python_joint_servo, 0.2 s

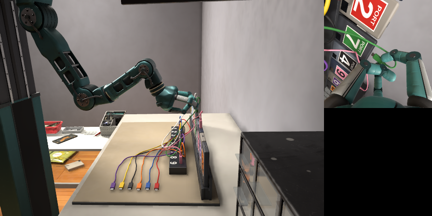R joints -2 23 100 3 -96 -7, 667 45 172, 91 16 -39, 39 8 92, 24, tips 0 29 107, 14 8 136, -14 8 136. Torso joints 731. Base. Camera 759 -858 436, -23 93 -27, 97 24 -3
arm.servo_j([-0.034, 0.403, 1.740, 0.058, -1.678, -0.126])
arm.gripper.move(0.024)
arm.move_thumb(0.000, 0.029, 0.107)
arm.move_index(0.014, 0.008, 0.136)
arm.move_middle(-0.014, 0.008, 0.136)
torso.move(0.731)
base.move(0.000, 0.000, 0.000)

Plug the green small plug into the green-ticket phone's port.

arm.servo_j([-0.032, 0.401, 1.733, 0.057, -1.670, -0.129])
arm.gripper.move(0.009)
arm.move_index(-0.007, -0.004, 0.116)
arm.move_middle(0.008, -0.005, 0.115)
